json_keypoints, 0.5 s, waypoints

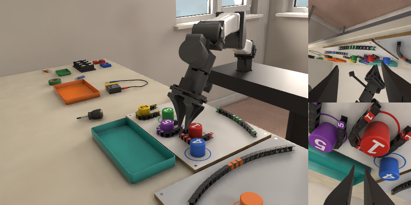R 599 -35 55, 53 6 -85, -37 91 -17, 18. L 265 148 107, 53 -61 -59, 60 76 -25, 75. Camera 982 476 392, -46 -80 -39, -85 52 -6
{"right": {"points": [535.3, -42.6, 156.7, 605.7, -52.6, 58.1, 591.6, -18.3, 51.8]}, "left": {"points": [201.3, 221.4, 177.4, 293.2, 184.6, 94.6, 236.6, 112.1, 118.5]}}

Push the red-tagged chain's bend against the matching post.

{"right": {"points": [539.0, -37.8, 155.0, 607.1, -57.3, 56.4, 607.7, -19.6, 56.5]}, "left": {"points": [201.3, 221.3, 177.5, 293.2, 184.4, 94.7, 236.5, 112.0, 118.5]}}
